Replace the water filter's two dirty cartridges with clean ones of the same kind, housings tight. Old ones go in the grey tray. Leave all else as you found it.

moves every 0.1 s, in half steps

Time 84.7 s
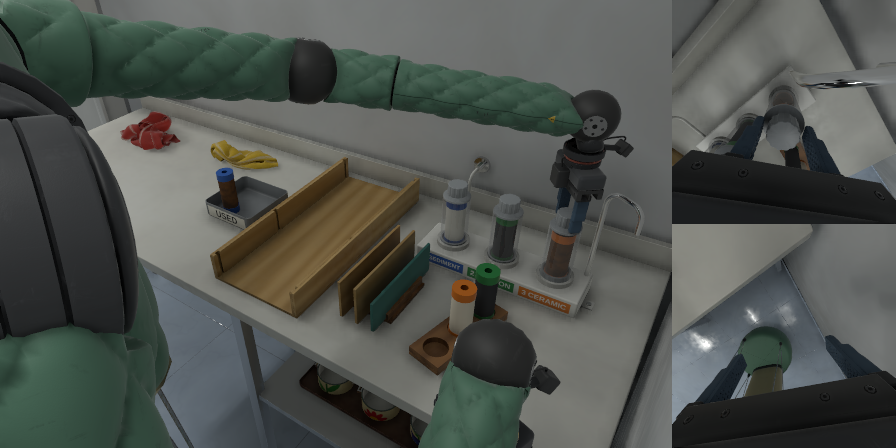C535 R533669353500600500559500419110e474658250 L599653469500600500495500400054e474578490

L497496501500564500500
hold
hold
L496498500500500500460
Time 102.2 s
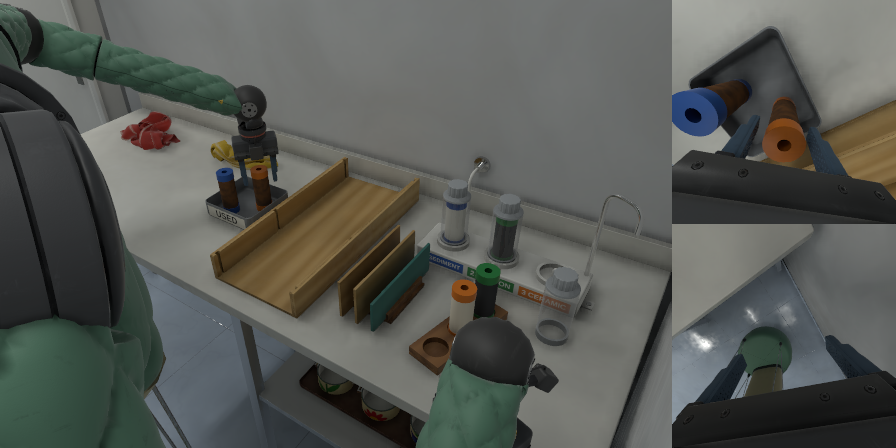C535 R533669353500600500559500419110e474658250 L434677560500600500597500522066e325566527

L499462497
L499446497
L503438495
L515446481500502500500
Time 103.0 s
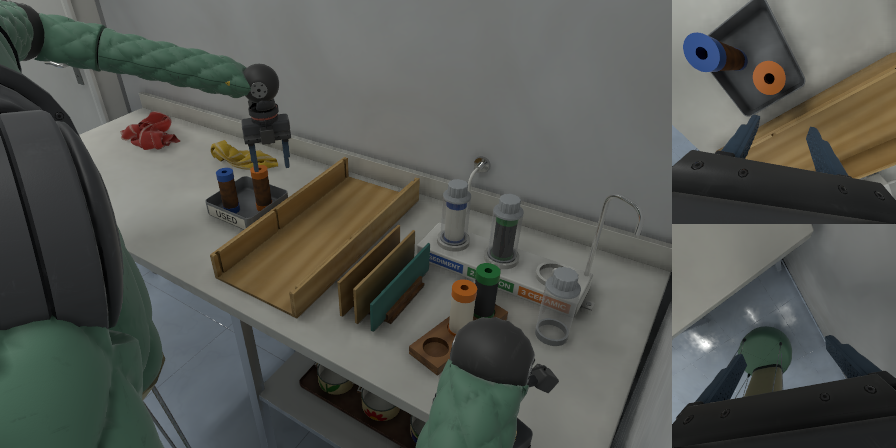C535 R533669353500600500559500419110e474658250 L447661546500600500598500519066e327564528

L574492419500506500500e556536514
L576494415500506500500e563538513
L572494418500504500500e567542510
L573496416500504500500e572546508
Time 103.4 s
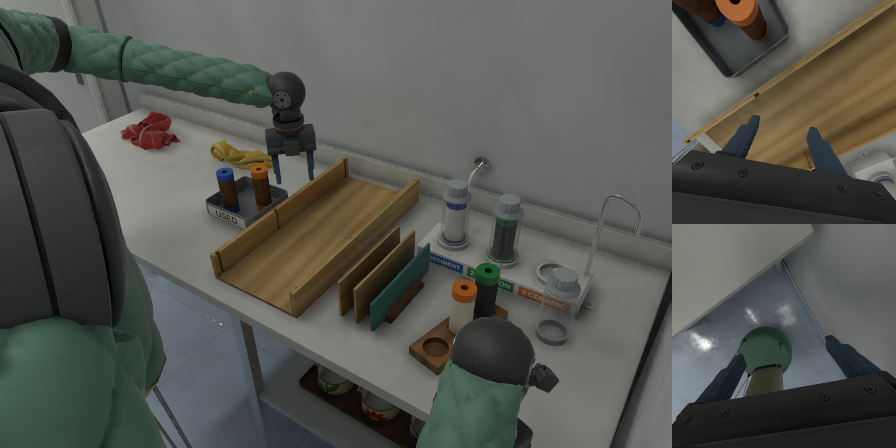C535 R533669353500600500559500419110e474658250 L463660529500600500599500516066e339572530

L575496417500504500500
L575494417500504500500
L575496417500506500500
L572496418
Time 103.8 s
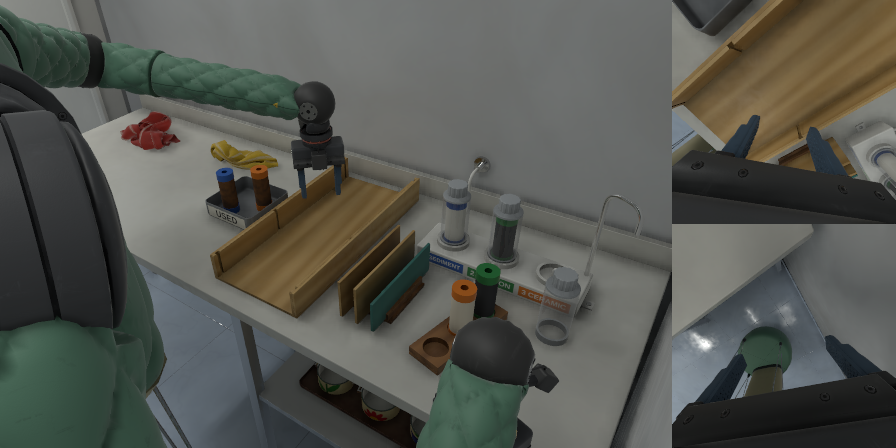C535 R533669353500600500559500419110e474658250 L479660511500600500599500512066e354582531

L573496416500504500500e587540498
L575494417501504498500e593538495
L577494418501506498500e595538491
L575496417500506500500
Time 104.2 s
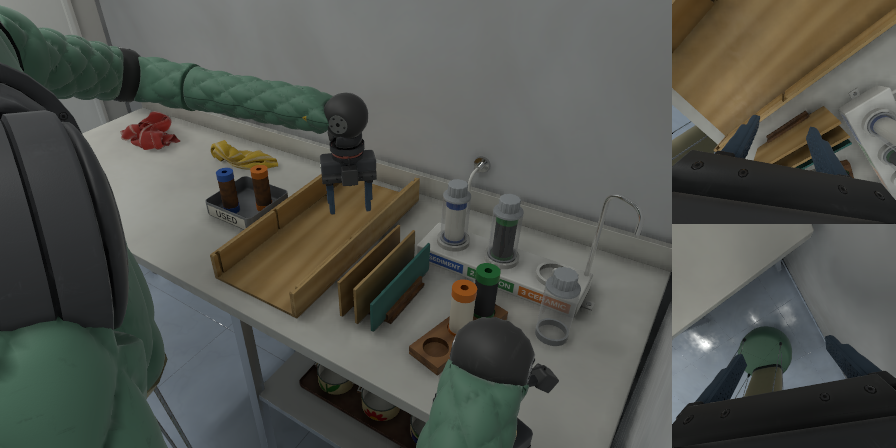C535 R533669353500600500559500419110e474658250 L495659494500600500600500508066e373590530

L572496418500504500500
L574494415500504500500
L575494417500504500500
L573496421500504500500e597526474
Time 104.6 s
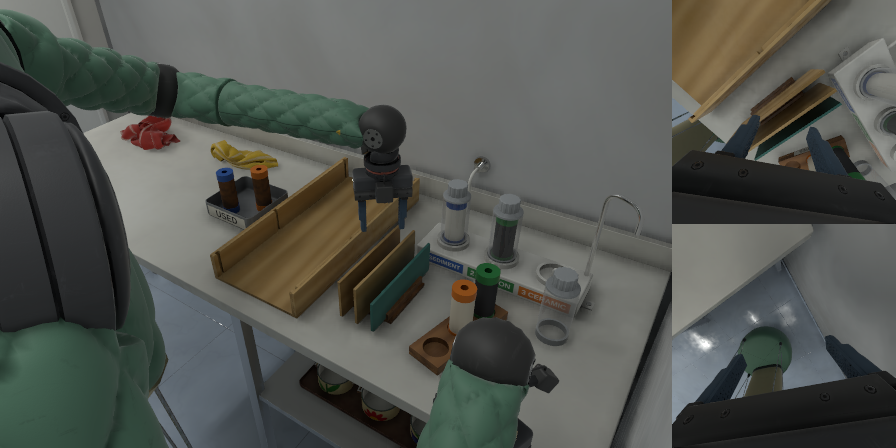C535 R533669353500600500559500419110e474658250 L512659476500600500600500505066e393598525

L571496420500506500500e599522470
L572494418e599522466
L572496418501504498500
L571496420501504498500
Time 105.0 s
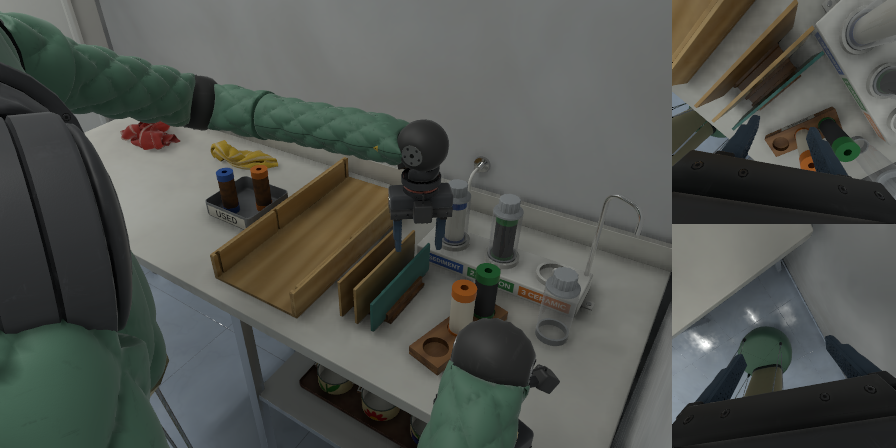C535 R533669353500600500559500419110e474658250 L528659458500600501600500502066e414602518

L572494423498506499500
L568494427
L564496430501504498500
L546496447501504498500
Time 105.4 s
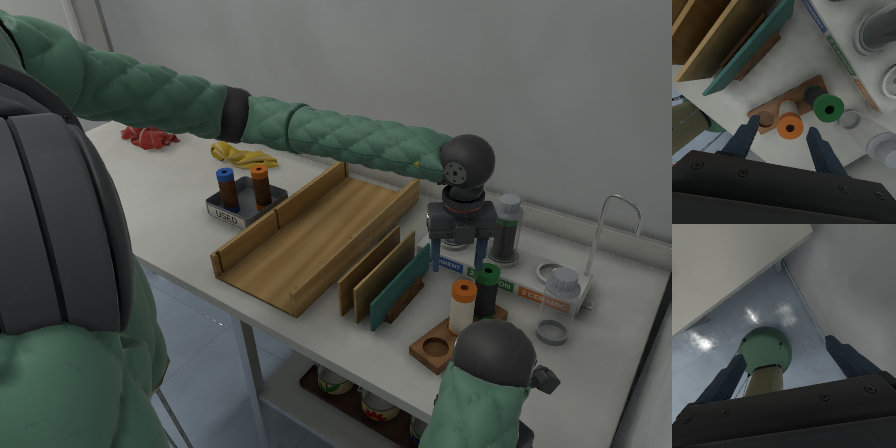C535 R533669352500600500559500419110e474658250 L543658442500600500600500498066e433606507

L527496465500504500500
L510496485
hold
hold
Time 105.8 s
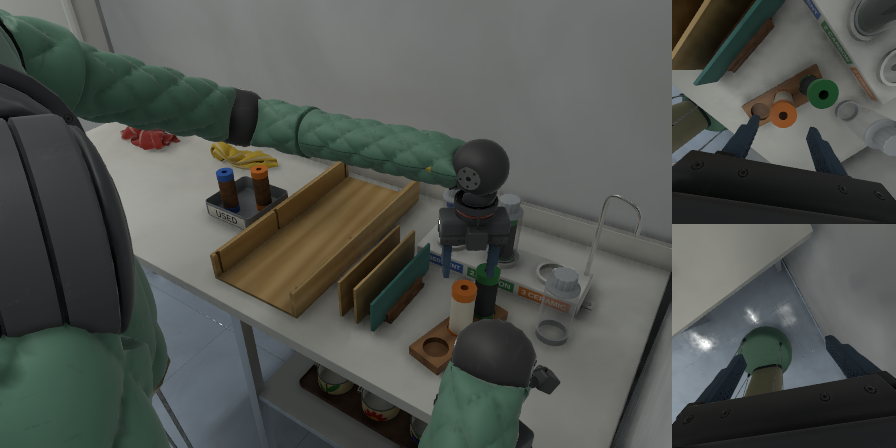C535 R533669353500600500559500419110e474658250 L546658439500600500600500497066e438606504

hold
hold
hold
L496498503
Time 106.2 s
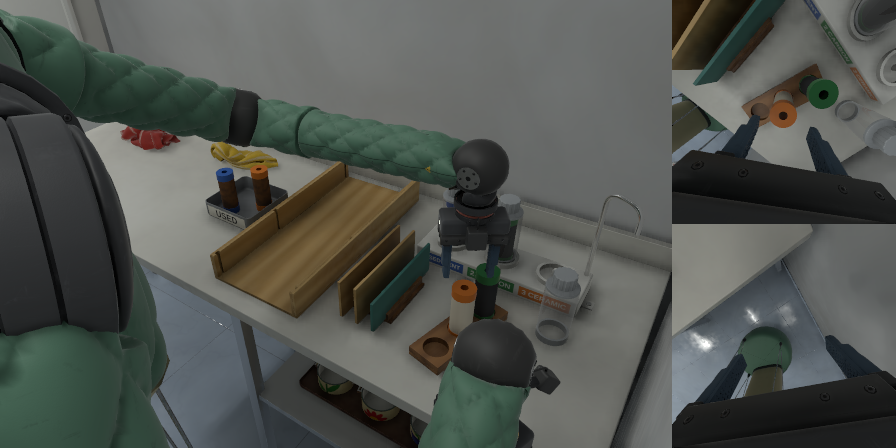C535 R533669352500600500559500419110e474658250 L546658439500600500600500497066e438606504

L494498503
hold
hold
hold
hold
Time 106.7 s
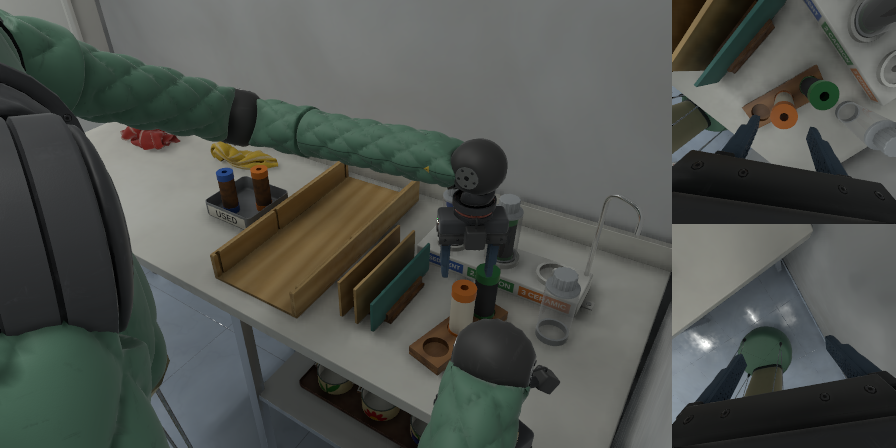C535 R533669353500600500559500419110e474658250 L545658439500600500600500497066e437606505

L498510499
L497524501
L497538501
L497548501
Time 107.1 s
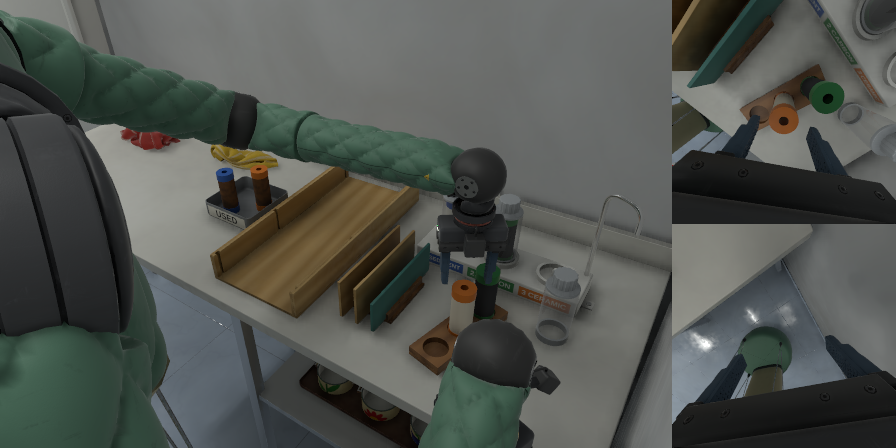C535 R533669352500600500559500419110e474658250 L545664439500600500600500497066e437608503

L497550501
L496548500
L496538500
L497524501
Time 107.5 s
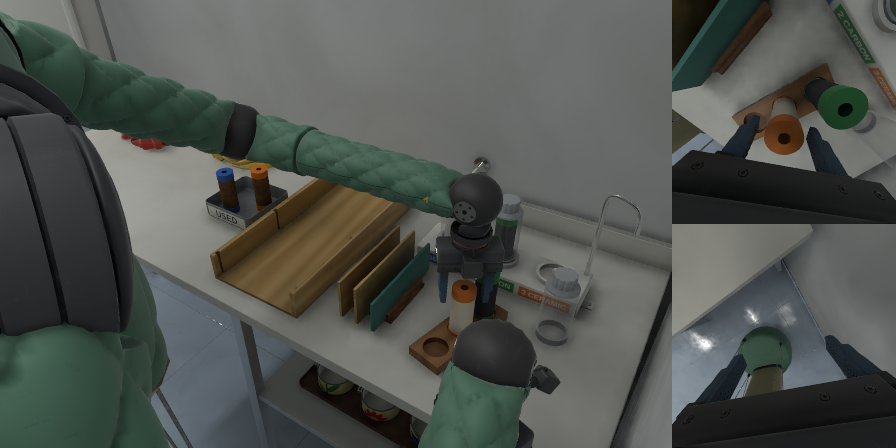C535 R533669353500600500559500419110e474658250 L545674439500600500600500497066e436612501

L497510501
hold
hold
L497496501498502499460
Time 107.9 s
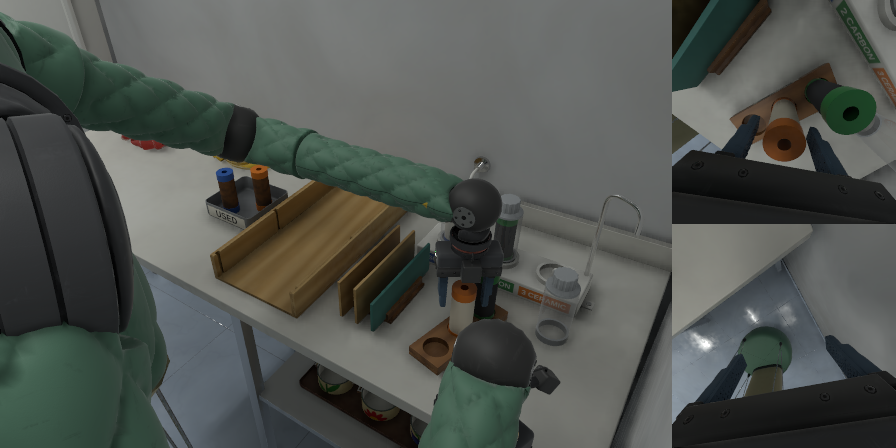C535 R533669352500600500559500419110e474658250 L545676439500600500600500497066e435613501

L497496501498502499460
L497498501500500500460
L497498501500500500460
L497498501501500498490
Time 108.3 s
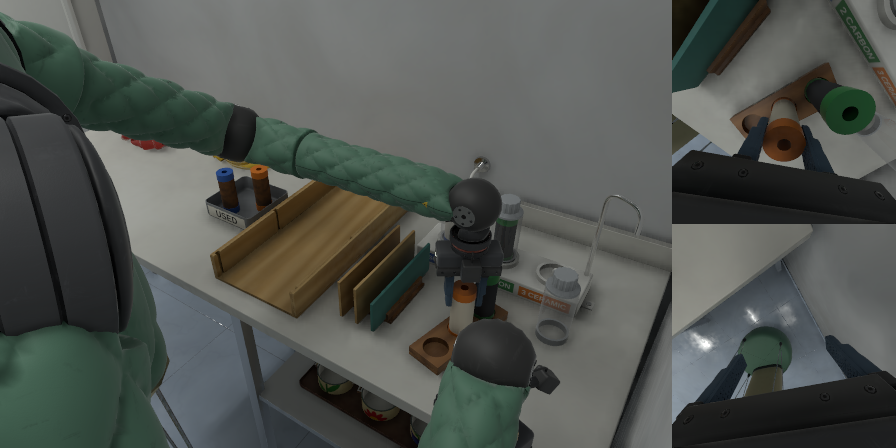C535 R533669353500600500559500419110e474658250 L545676439500600500600500496044e435613501

L497498501501500498490
L497498501500500500490
hold
hold
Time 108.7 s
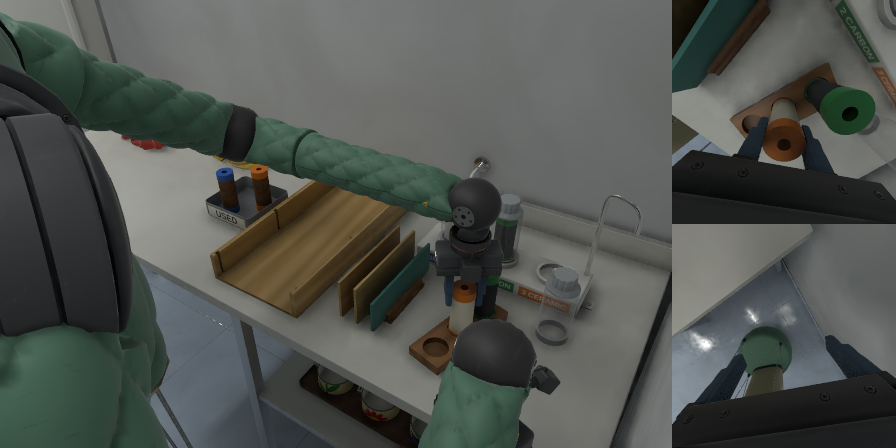C535 R533669353500600500559500419110e474658250 L545676439500600500600500496044e435613501

hold
hold
L498482499
L498462499
L497434501e513472514
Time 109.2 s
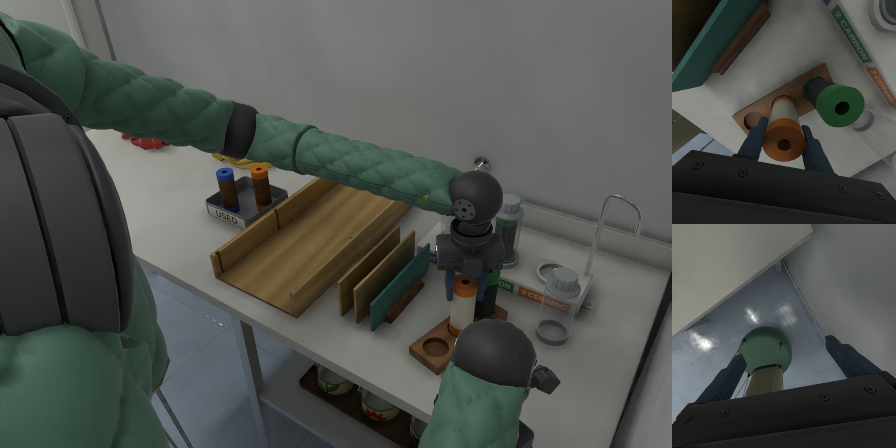C535 R533669353500600500559500419110e474658250 L545671439500600500600500496044e436612502

L497414501500498500500
L501398503500490500500
L506394505500482500500
L520398513500478500500
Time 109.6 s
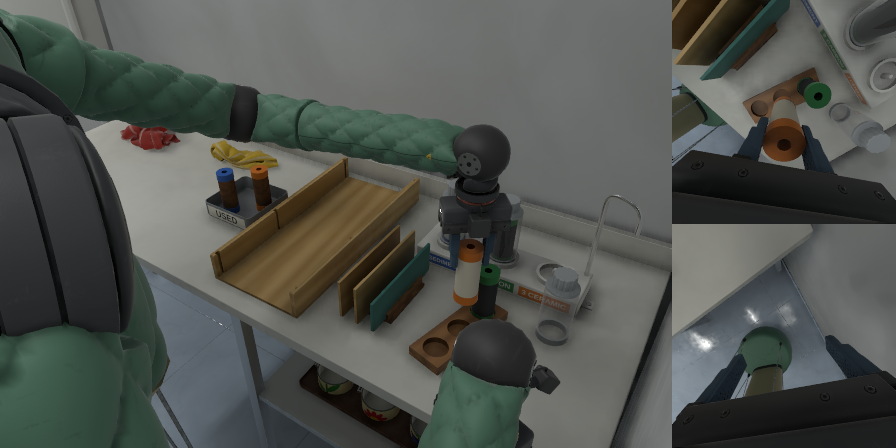C535 R533669353500600500559500419110e474658250 L547650440500600500600500506044e438604505

L536402521500476500500
L555424533500476500500
L570444543500476500500
L580468546500476500500
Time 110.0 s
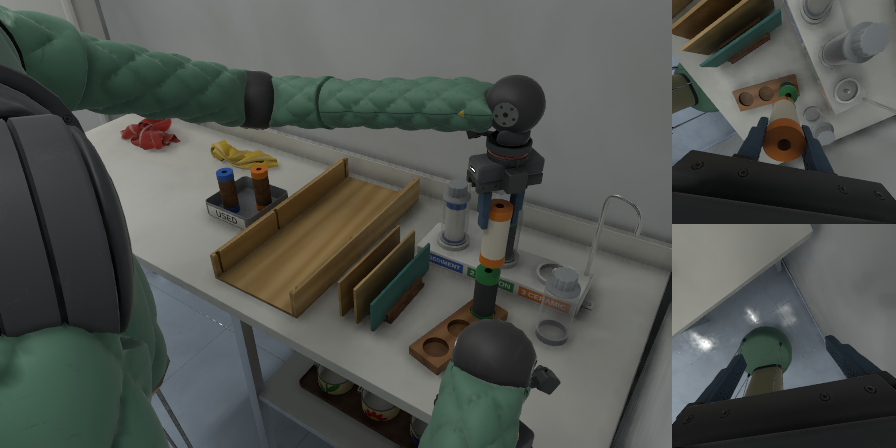C535 R533669352500600500559500419110e474658250 L561635448500600500597500524044e447597504

L588482553501476498500
L588492553501476498500
L586496552501476498500
L584506551501478498500
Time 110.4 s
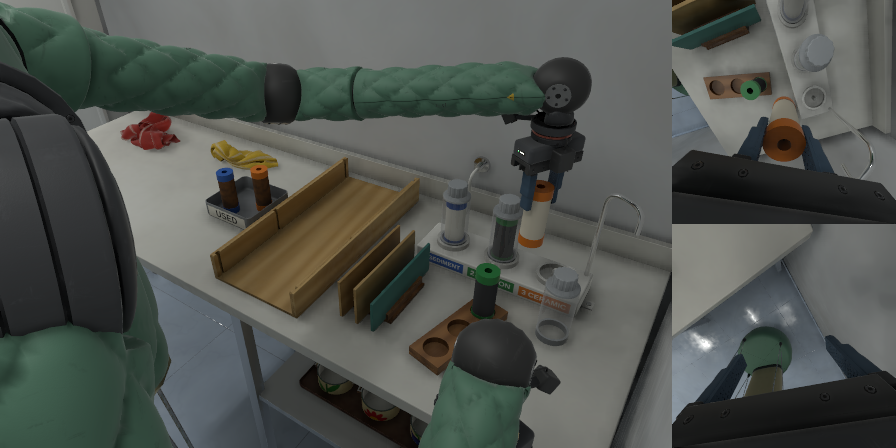C535 R533669353500600500559500419110e474658250 L581635459499600499591501541044e459592498

L581518549501478498500
L573542542501476498500
L562564537501476498500
L541580526501476498500
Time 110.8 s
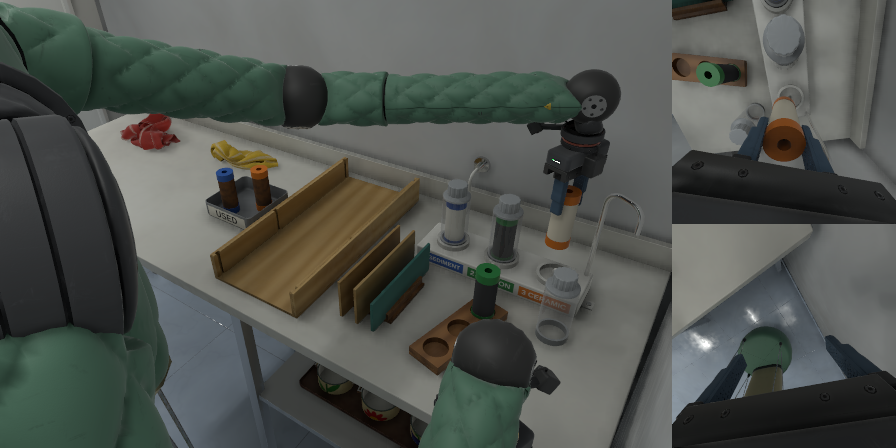C535 R533669352500600500559500419110e474658250 L597646468500600499582501557044e470590488

L521582516501476498500
L507568508501480498500
L499542502501484498500
L496518500501490498500
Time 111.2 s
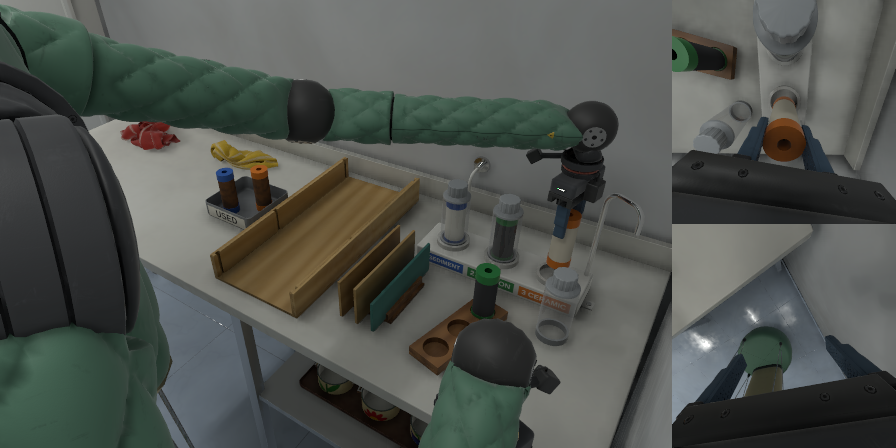C535 R533669353500600500559500419110e474658250 L599659469500600499573500568044e472595482

hold
hold
hold
L496502503502500501500
L495506502
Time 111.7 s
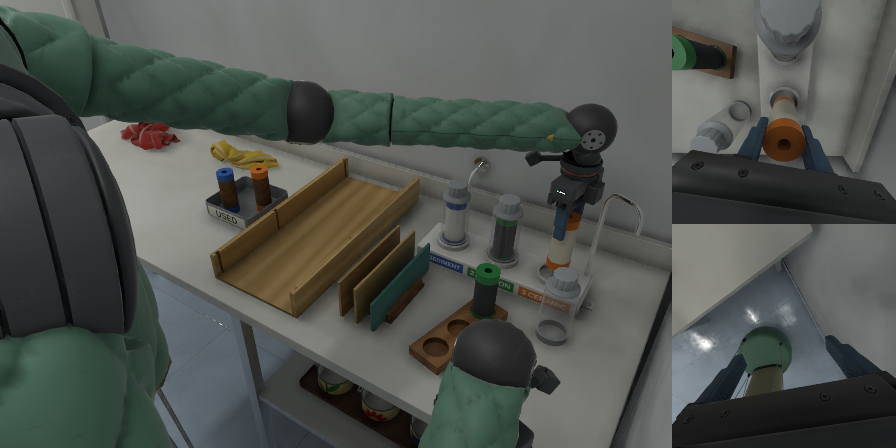C535 R533669352500600500559500419110e474658250 L599660469500600500573500568044e472595482

L496512500
L496516500
L496518500
L496520500
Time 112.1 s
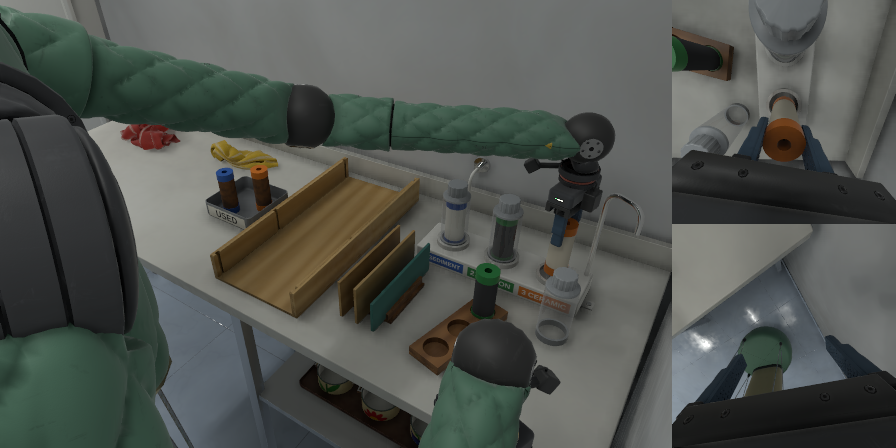C535 R533669353500600500559500419110e474658250 L599664469500600500573500568044e472597481

L497520501500500500500
L498518499
hold
L496500500
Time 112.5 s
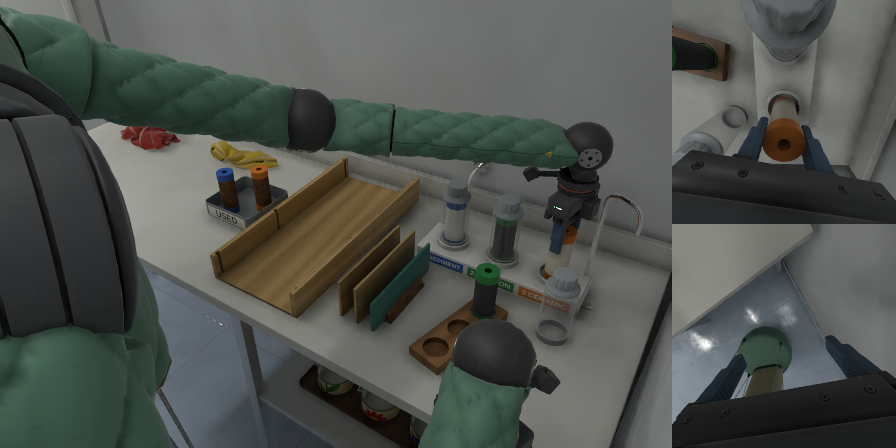C535 R533669353500600500559500419110e474658250 L599668469500600500573500568044e472598479

hold
hold
L496500500500500500522
hold
hold
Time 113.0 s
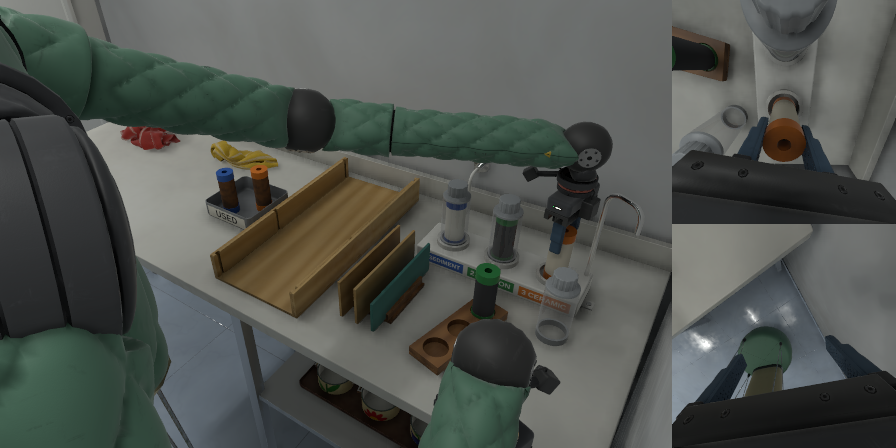C535 R533669353500600500559500419110e474658250 L599668469500600500573500568044e472598479

hold
hold
hold
L496492500
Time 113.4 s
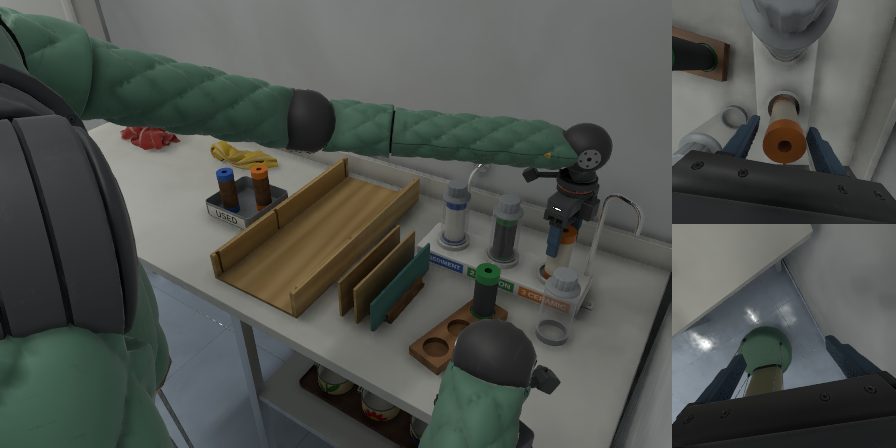C535 R533669353500600500559500419110e474658250 L599668469500600500573500568066e472598479

L497480501
L497464501
L498446499
L496434495
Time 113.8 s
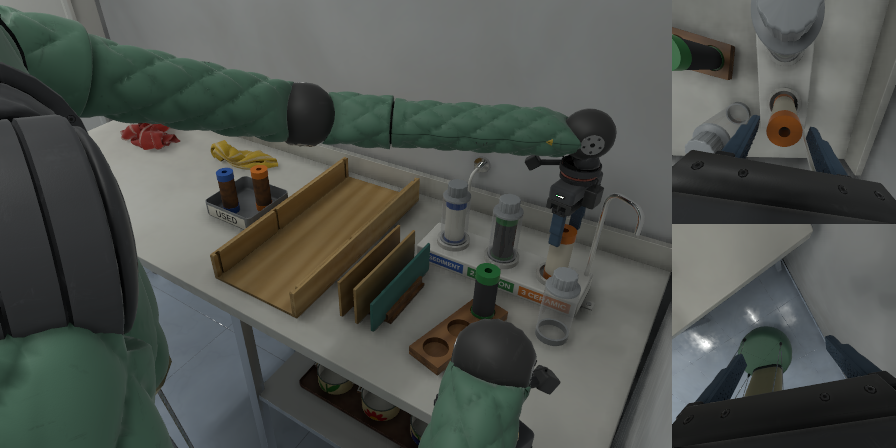C535 R533669353500600500559500419110e474658250 L599660469500600500573500568066e472596481

L491442479500502500500
L484458458499504502500
L475474431499506502500
L470486410500506500500
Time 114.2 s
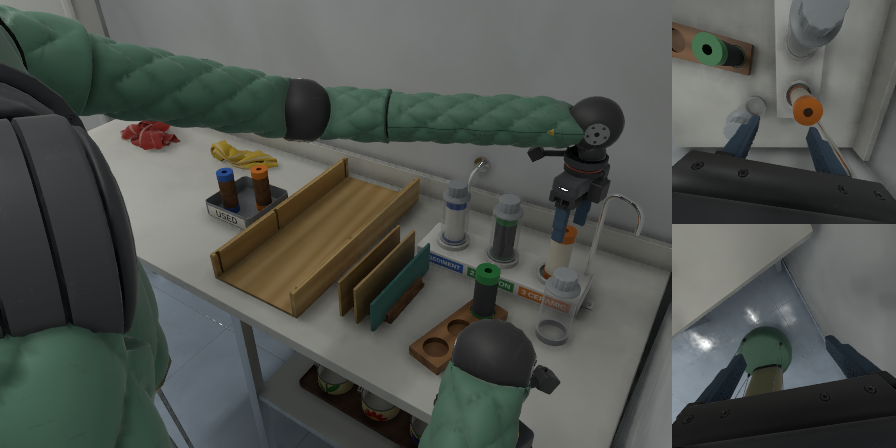C535 R533669352500600500559500419110e474658250 L595652457500600500575500566066e471595483

L469494405500506500500
L472496411500506500500
L478498434500506500500
L484498458500506500500
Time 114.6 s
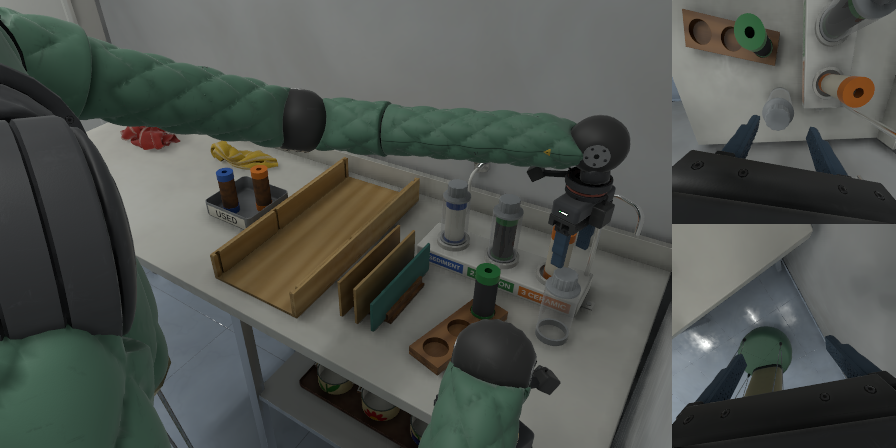C535 R533669352500600500559500419110e474658250 L590652441500600501578500562066e470599481

L491498479
hold
hold
hold
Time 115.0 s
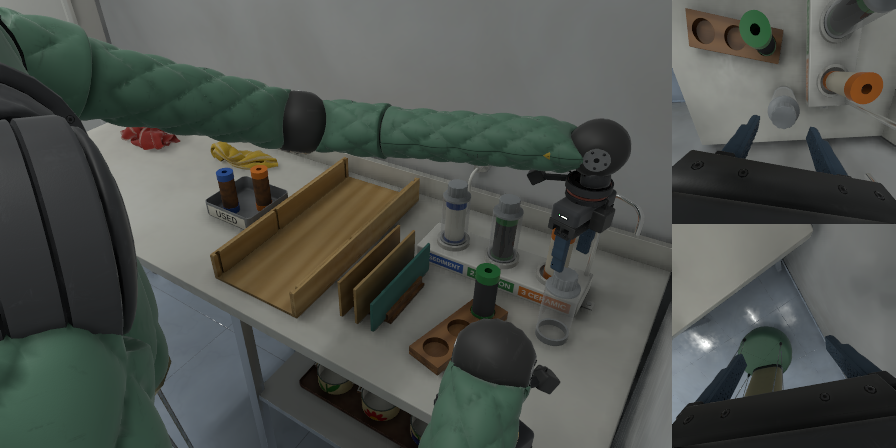C535 R533669353500600500559500419110e474658250 L590652439500600501579500562066e470599481

L496512500
L496528500497500501500
L496542500
L497546501
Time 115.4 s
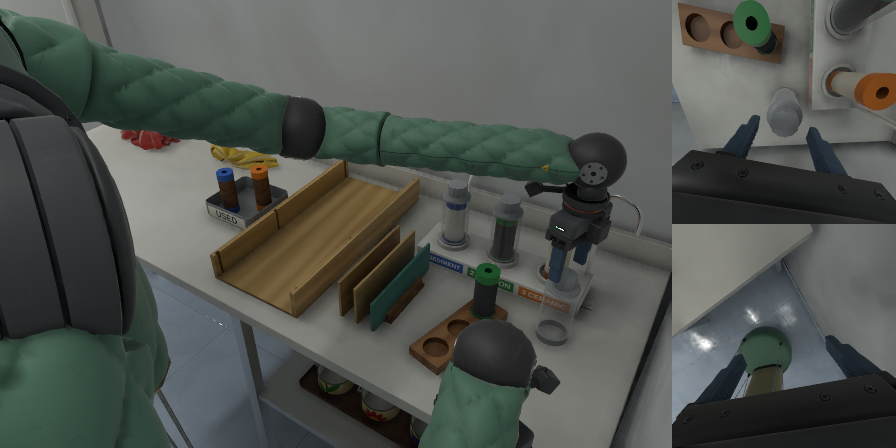C535 R533669352500600500559500419110e474658250 L589659439499600499579501562066e469602480

L498540499501500498500
L497530501
L497514501
hold
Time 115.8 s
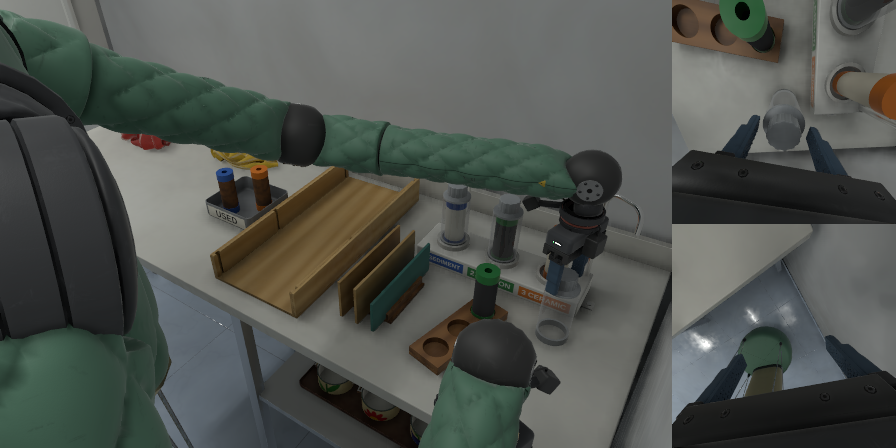C535 R533669353500600500559500419110e474658250 L590665439500600500579500562066e469604478

hold
L496496500500500500460
L496496500500500500460
L497496501500500500460
L497496501500500500460
